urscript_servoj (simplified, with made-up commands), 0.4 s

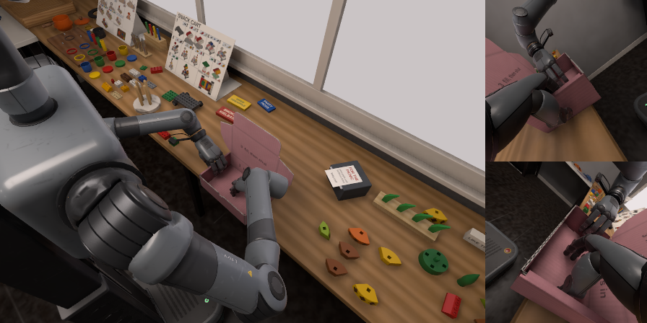R joints 23 39 -55 97 72 -54 -58, 427 -58 819, 1 1 -100, -12 99 1, 75, tips 17 1 123, 28 93 125, 6 93 124, -17 93 121. L joints -3 28 -22 103 72 -66 -71, 412 110 835, 3 -24 -97, -10 96 -24, 3, tips 17 -40 121, 25 -59 125, 6 -60 125, -14 -62 120. Torso joints 797. Base. Camera 95 -462 1710, 39 48 -79, 78 -63 0
right: servoj([0.3927, 0.6791, -0.9559, 1.7005, 1.2618, -0.9491, -1.0051])
right: rq_move(55)
right: set_thumb([0.017, 0.001, 0.123])
right: set_index([0.028, 0.093, 0.125])
right: set_middle([0.006, 0.093, 0.124])
right: set_ring([-0.017, 0.093, 0.121])
left: servoj([-0.0554, 0.4881, -0.3850, 1.7935, 1.2494, -1.1443, -1.2380])
left: rq_move(247)
left: set_thumb([0.017, -0.040, 0.121])
left: set_index([0.025, -0.059, 0.125])
left: set_middle([0.006, -0.060, 0.125])
left: set_ring([-0.014, -0.062, 0.120])
set_torso([0.797])
set_base([0.000, 0.000, 0.0000])

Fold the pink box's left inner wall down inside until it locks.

right: servoj([0.3982, 0.6712, -0.9696, 1.6813, 1.2459, -0.9580, -0.9933])
right: rq_move(48)
right: set_thumb([0.018, -0.002, 0.123])
right: set_index([0.028, 0.092, 0.124])
right: set_middle([0.006, 0.092, 0.126])
right: set_ring([-0.016, 0.093, 0.121])
left: servoj([-0.0162, 0.4950, -0.4768, 1.8217, 1.0538, -1.1575, -1.0712])
left: rq_move(255)
left: set_thumb([0.022, -0.069, 0.106])
left: set_index([0.023, -0.037, 0.115])
left: set_middle([0.006, -0.049, 0.120])
left: set_ring([-0.014, -0.059, 0.119])
set_base([0.000, 0.000, 0.0004])
